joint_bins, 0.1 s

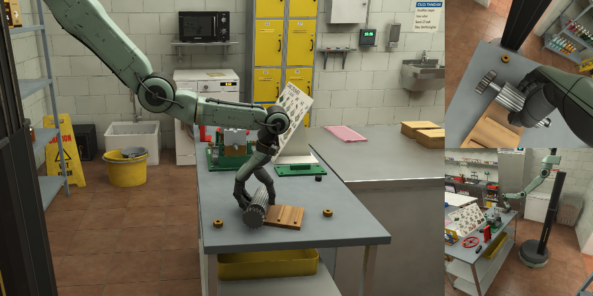R joints 4 34 49 5 -98 -162, 627 -49 896, 32 -13 -94, -87 36 -34, 61, tips 20 20 149, 27 102 150, 5 97 150, -17 91 146. Torso joints 838. Base. Camera 394 -1122 1460, 10 94 -33, 99 -11 0

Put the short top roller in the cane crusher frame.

128 128 128 128 128 128 111 128 138 127 128 121 128 128 125 128 128 130 128 128 128 128 128
